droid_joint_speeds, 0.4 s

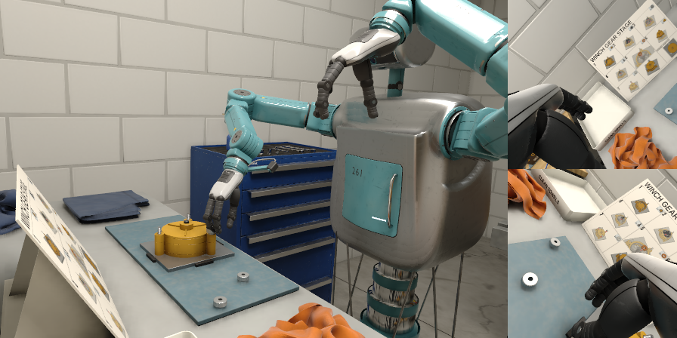R joints 110 38 -115 113 55 -48 65, 520 -102 917, 1 0 -100, 89 45 1, 33, tips 14 22 125, 19 71 126, 4 70 125. L joints 114 48 -55 116 84 -112 62, 446 220 1212, 0 0 -100, -100 0 0, 96, tips 15 12 123, 21 -106 124, 4 -106 125. Torso joints 269. Base. Camera 903 709 1226, -49 -85 -18, -87 49 4

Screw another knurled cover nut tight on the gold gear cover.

[-0.18, -0.52, 0.00, -0.36, 0.10, 0.31, -0.39, 0.67, 0.000, 0.000, 0.000, 0.003, -0.001, 0.000, 0.000, 0.000, 0.000, 0.00, 0.00, 0.00, 0.00, 0.00, 0.00, 0.00, 0.00, 0.000, 0.000, 0.000, 0.000, 0.000, 0.000, 0.000, 0.000, 0.000, 0.000, 0.000, 0.000, 0.000]
